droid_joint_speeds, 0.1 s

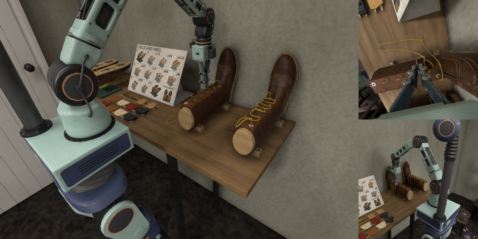R joints 10 36 7 92 -5 52 -92, 563 -45 158, 0 0 -100, 100 1 0, 6. Torso joints 438. Base. Camera -147 -558 534, 60 59 -54, 66 -75 -8

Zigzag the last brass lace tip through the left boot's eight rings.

[0.11, -0.04, 0.07, 0.04, 0.10, -0.04, -0.12, 1.00, 0.000, 0.000, 0.000, 0.00]
